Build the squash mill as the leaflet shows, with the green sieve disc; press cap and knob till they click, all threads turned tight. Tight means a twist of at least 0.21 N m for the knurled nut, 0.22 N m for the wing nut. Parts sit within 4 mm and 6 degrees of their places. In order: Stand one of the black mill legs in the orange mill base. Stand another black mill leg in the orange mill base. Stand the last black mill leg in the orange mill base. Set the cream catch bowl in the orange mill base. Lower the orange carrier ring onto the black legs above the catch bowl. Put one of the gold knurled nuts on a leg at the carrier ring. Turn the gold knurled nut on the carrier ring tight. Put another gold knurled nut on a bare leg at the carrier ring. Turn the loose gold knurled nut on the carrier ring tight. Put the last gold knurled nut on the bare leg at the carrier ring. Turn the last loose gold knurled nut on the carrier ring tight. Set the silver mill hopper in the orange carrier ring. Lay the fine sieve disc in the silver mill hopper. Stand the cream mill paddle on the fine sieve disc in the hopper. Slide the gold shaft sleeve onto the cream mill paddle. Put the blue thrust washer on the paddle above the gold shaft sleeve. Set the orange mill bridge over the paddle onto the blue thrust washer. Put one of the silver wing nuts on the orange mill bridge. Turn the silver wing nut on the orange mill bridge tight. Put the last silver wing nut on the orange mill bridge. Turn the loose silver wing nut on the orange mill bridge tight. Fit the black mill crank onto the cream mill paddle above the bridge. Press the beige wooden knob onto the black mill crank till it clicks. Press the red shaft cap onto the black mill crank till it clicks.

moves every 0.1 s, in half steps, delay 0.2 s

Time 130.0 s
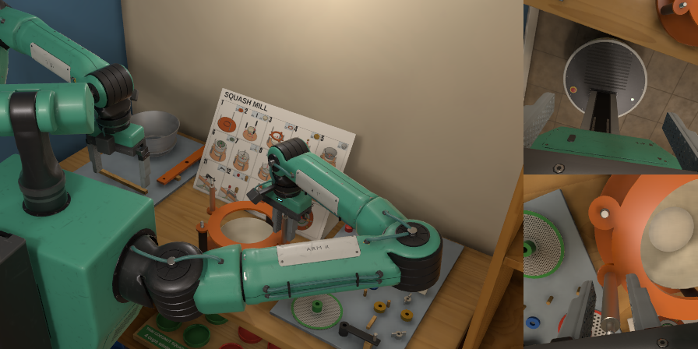C536 R519737527500600500427500568031e567679447 L430695519500600500591500458110e356633574

R509410494
R512418492e495474493
R518442489498502500500e496478487
R532464482498504500500e499494475
R539484479500506500500
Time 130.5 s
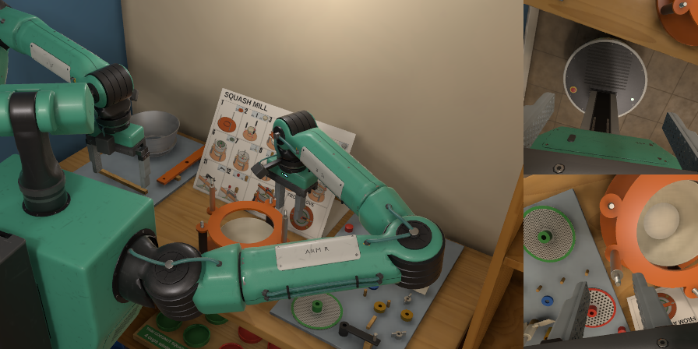C536 R521717525500600502427499568043e566674444 L430695519500600500591500458110e356633574

R539496477500506498500
R541512477500506498500
R550532473
R561552467500506500500
R570564463500506500500
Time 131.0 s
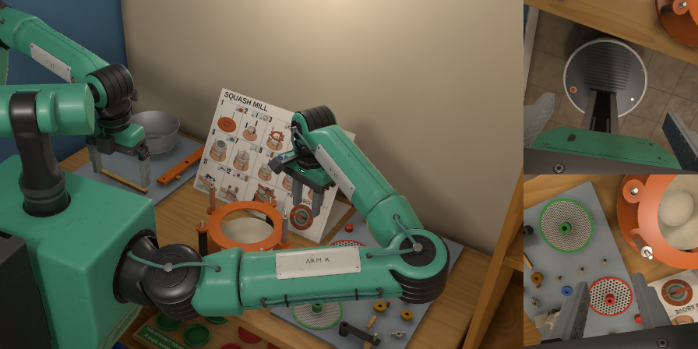C536 R532716520500600501430499572043e567678433 L430695519500600500591500458110e356633574

R575570460500506500500
R577570460500506498500
R575570460500508498500
R575570461498508498500
R575572460498508500500
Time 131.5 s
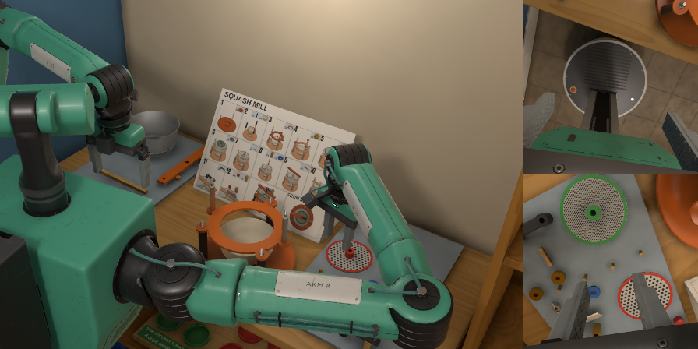C536 R550732511500600501434499575043e566687420 L430695519500600500591500458110e355633574

R575570460500506500500
R568568464500506498500
R554564472500506498500
R534554480
R516540489
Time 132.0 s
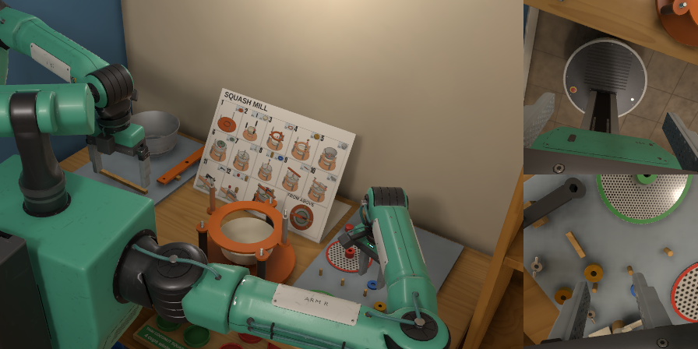C536 R569751501500600500438500579043e562693408 L430695519500600500591500458110e355633574

R503526496
R498510500
hold
hold
hold
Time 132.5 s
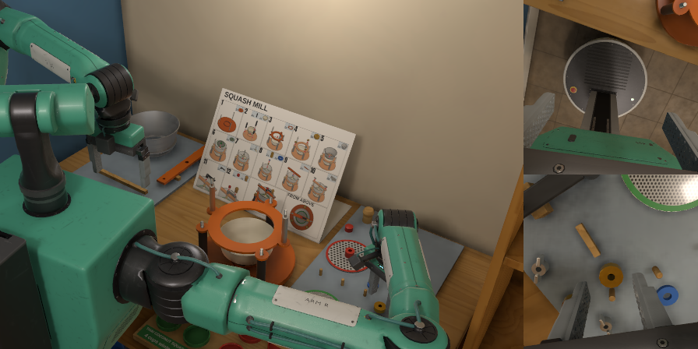C536 R574761499500600500440500580043e562694407 L430695519500600500591500458110e355633574

hold
R498514500
R498530500500502500500
R498532500
R498524500
R498520500
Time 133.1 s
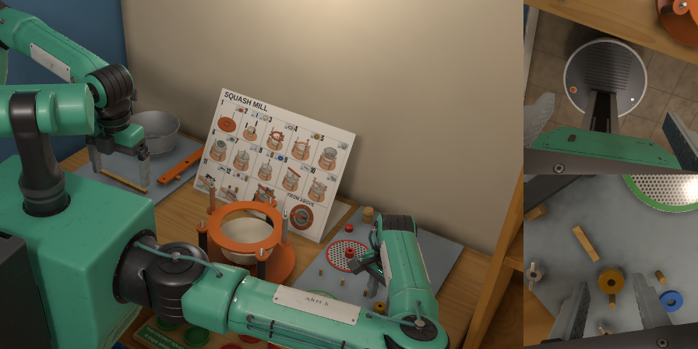C536 R574765499500600500440500580043e562694408 L430695519500600500591500458110e355633574

R498514500
R498508500
hold
hold
R496496497500500500460
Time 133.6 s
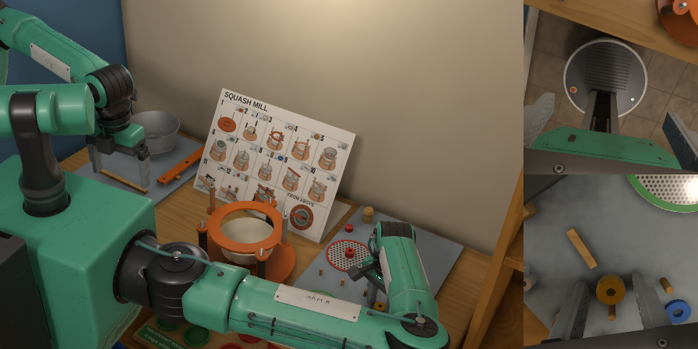C536 R575770499500600500440500580043e563694409 L430695519500600500591500458110e355633574

R496496499500500500460
R498496500500500500462
hold
hold
hold
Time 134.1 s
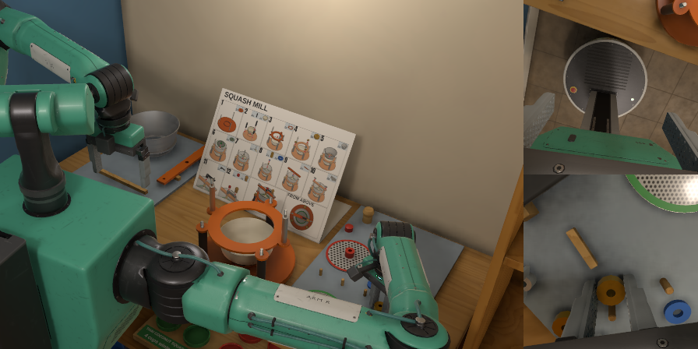C536 R575770499500600500440500580026e563694409 L430695519500600500591500458110e355633574

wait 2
R493478503
R486456511
R465440532500502498500e508488524
R445438551500504500500e514480545 Le504500503
R432440566500506500500
R429444572500506500500
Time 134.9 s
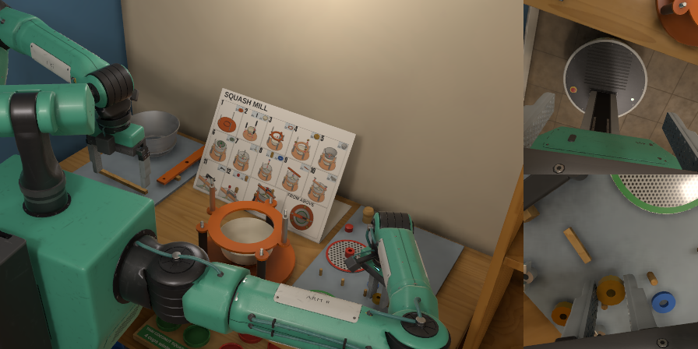C536 R572763502500600501441500581026e563693410 L430695519500600500591500458110e355633574

R425448571500504500500
R426448569500504500500
R426448569500506500500e508466583
R425448571500506500500
R427448571500506500500
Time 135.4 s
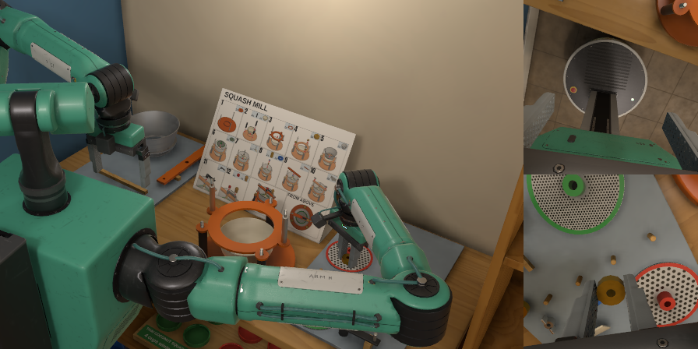C536 R552748521501600500445500584026e568686432 L430695519500600500591500458110e356633574

R427446571
R427448569502504500500
R427448569502506500500
R425448571500506500500e480462594
R426448569500506500500e474462593
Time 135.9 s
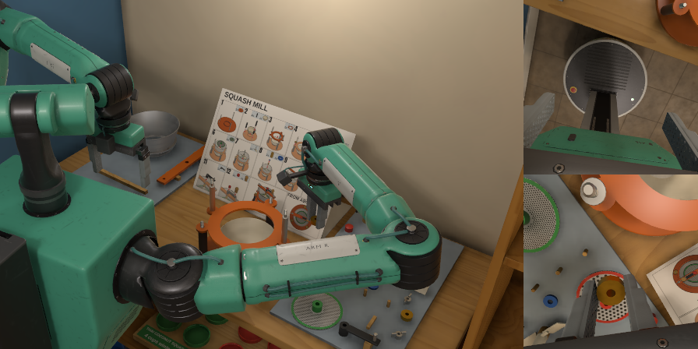C536 R534735540501600500449500586026e566677456 L430695519500600500591500458110e356633574

R428450568e471466588
R432454566502504500500e468470581
R440464558502504500500
R453484542500504500500
R471504525
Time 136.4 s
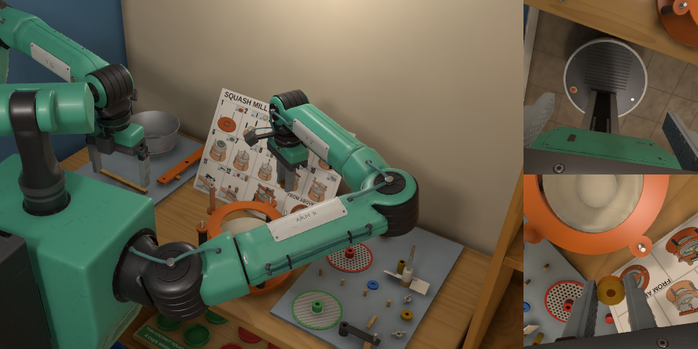C536 R518723557500600500453500588026e560670474 L430695519500600500591500458110e356633574

R486518511
R496516501
hold
hold
hold
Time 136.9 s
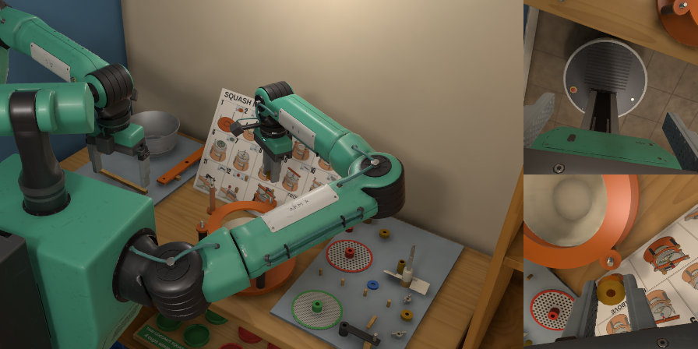C536 R511724564500600500454500589026e557669482 L430695519500600500591500458110e356633574

hold
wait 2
R500498498
hold
R498498498
hold
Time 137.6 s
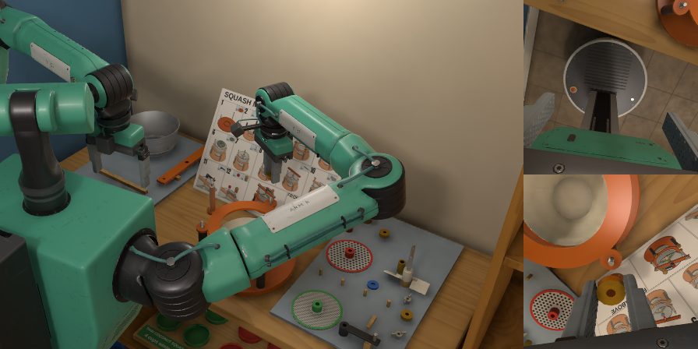C536 R512724563500600500454500589026e557669482 L430695519500600500591500458110e356633574

hold
R498514498
R496532497
R496542499500500502500
R496542499
R498540500
R498534498e499508506
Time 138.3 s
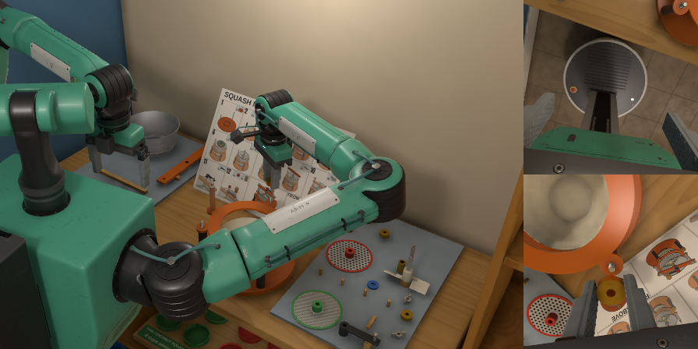C536 R511731563500600500454500589026e557673483 L430695519500600500591500458110e356633574

R498524498e499506504
R496514497
R496510497
R498508500
R498510500
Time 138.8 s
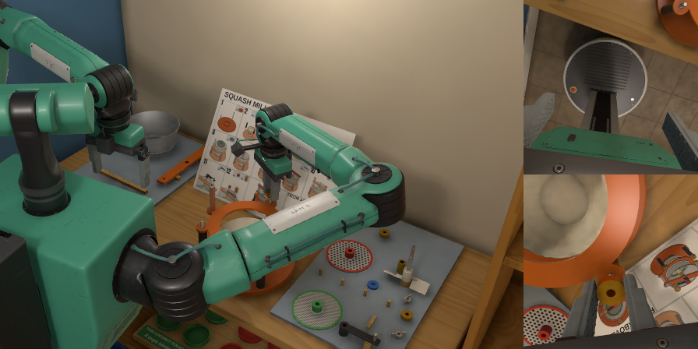C536 R511738563499600500454500589026e558675483 L430695519500600500591500458110e356633574

R498512498
R498510498
R498510498
hold
hold
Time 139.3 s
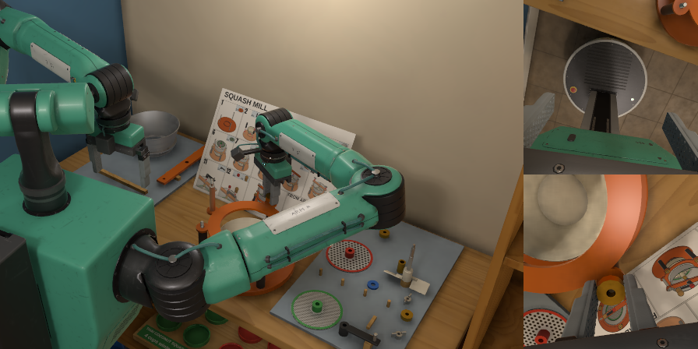C536 R512741563499600500454500589026e558676483 L430695519500600500591500458110e356633574

R498502498500546500500
R498502498498590500500
R498502498498612500500e495490507
R499502496498612500500
R499502496498612500500
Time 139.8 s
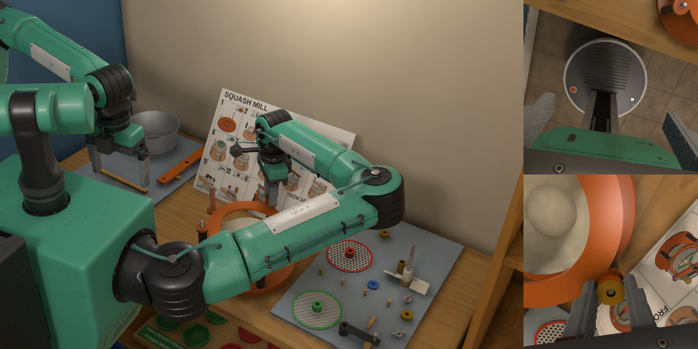C536 R511742564500600500493500600026e558676484 L430695519500600500591500458110e356633574

R499502496498612500500e495488505
R499502496496614499500
R497502495496616501500
R497500493498614502500
R497500493498612502500e495490505
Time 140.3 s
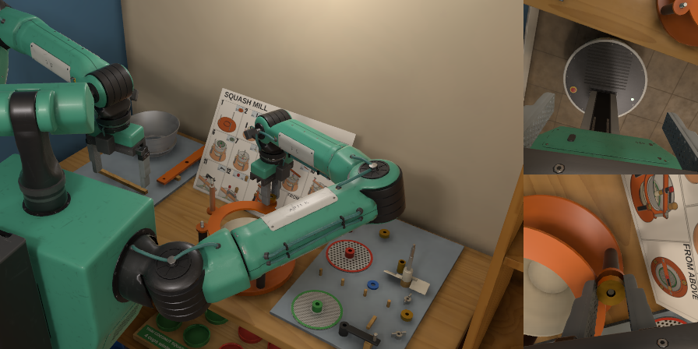C536 R512742564500600500574500568026e557673484 L430695519500600500591500458110e356633574

R497500493496612501500
R497500493496614501500
R495500493498614500500
R495500493498614500500e493486507
R495500495498612500500
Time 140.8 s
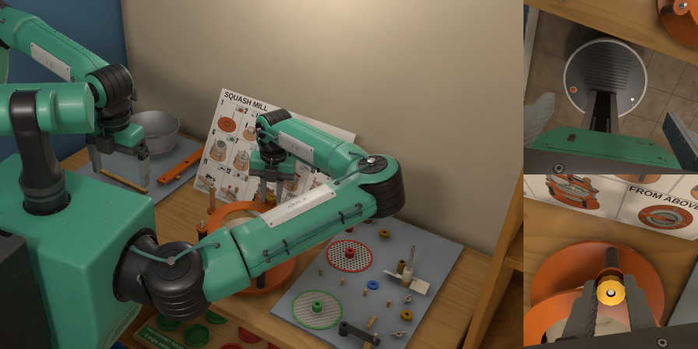C536 R512742564499600500597500475026e556670484 L430695519500600500591500458110e356633574

R495500495496614501500
R495500495496614501500
R495500495496612499500e493484507
R495500495496614499500
R495500495498614500500
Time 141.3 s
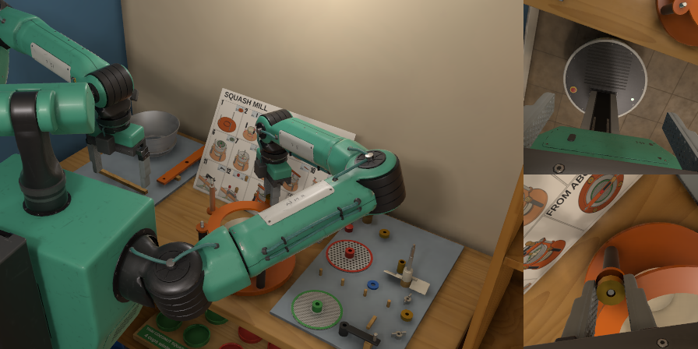C536 R512742564499600500530500405026e555667484 L430695519500600500591500458110e356633574

R495500495498614502500e491484506
R494500497498606502510
R494500497498570502500
R496498497498530500500
hold
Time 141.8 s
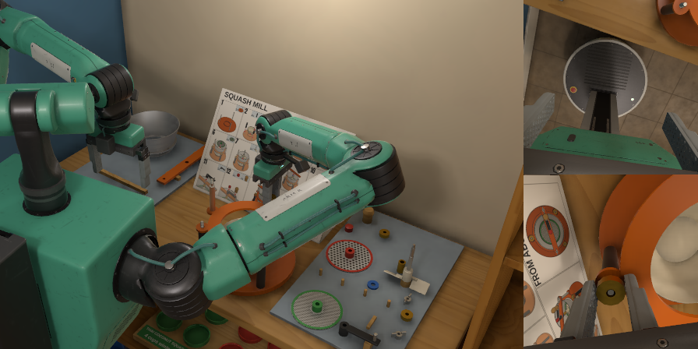C536 R511743563499600500432500427036e554662484 L430695519500600500591500458110e356633574

hold
R498498500
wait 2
R498498498500456500500
R498498498500412500500
R498498498502392500500
